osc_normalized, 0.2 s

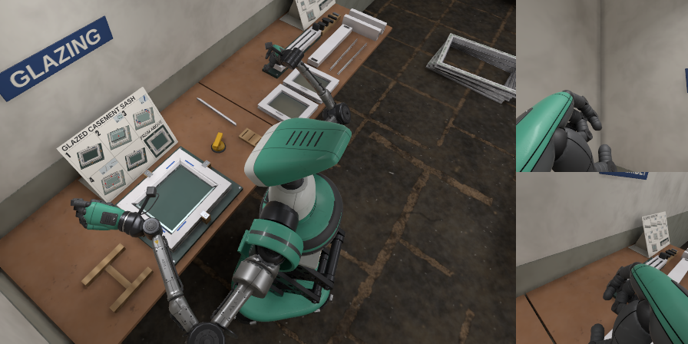R 342 -567 329, 54 -3 -84, 21 -96 17, 21, tips 16 20 107, 17 69 108, 6 44 74, -10 40 66, -21 39 60. L 602 292 393, 89 -24 -40, -46 -51 -73, 11, tips 17 -29 106, 18 -65 107, 6 -44 74, -10 -40 66, -21 -39 60. Base. Camera 21 559 1263, 14 -53 -84, -94 -34 5

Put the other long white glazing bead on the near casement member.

[0.208, -0.053, -0.012, -0.146, 0.080, -0.135, 0.69, 0.000, 0.007, 0.004, 0.001, -0.019, -0.003, 0.000, 0.000, -0.006, 0.000, 0.000, 0.000, 0.000, 0.000, 0.000, 0.000, 0.000, 0.000, 0.000, 0.000, 0.000, 0.78, 0.000, 0.000, 0.000, 0.000, 0.000, 0.000, 0.000, 0.000, 0.000, 0.000, 0.000, 0.000, 0.000, 0.000, 0.000, 0.000, 0.000, 0.000]
